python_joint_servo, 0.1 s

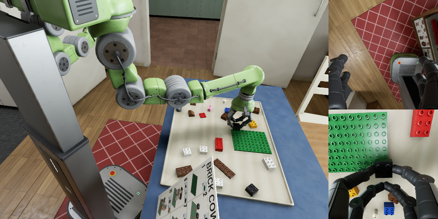R joints 42 8 61 34 134 129 -27, 452 -533 926, 0 1 -100, -48 88 1, 25, tips 18 -19 146, 18 21 146, -18 5 146, -18 -3 144. L joints 22 -11 90 31 124 143 -168, 490 358 997, 0 0 -100, 0 -100 0, 126, tips 18 74 147, 18 -74 147, -18 -74 147, -18 74 147. Torso joints 746. Base. Camera -299 -654 1580, 62 44 -65, 59 -81 1
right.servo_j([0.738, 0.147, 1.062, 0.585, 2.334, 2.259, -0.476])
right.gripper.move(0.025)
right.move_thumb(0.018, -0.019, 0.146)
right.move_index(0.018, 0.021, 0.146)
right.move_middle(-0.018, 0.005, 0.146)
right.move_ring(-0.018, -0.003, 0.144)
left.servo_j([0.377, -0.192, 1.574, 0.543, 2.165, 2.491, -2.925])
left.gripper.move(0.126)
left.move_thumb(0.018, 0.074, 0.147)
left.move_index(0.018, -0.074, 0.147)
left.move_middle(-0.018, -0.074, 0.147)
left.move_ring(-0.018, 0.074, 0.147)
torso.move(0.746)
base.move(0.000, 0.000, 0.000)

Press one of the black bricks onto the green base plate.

right.servo_j([0.783, 0.204, 0.976, 0.576, 2.385, 2.177, -0.483])
right.gripper.move(0.010)
right.move_thumb(0.018, 0.012, 0.130)
right.move_index(0.018, -0.023, 0.120)
right.move_middle(-0.018, -0.037, 0.112)
right.move_ring(-0.018, 0.033, 0.115)
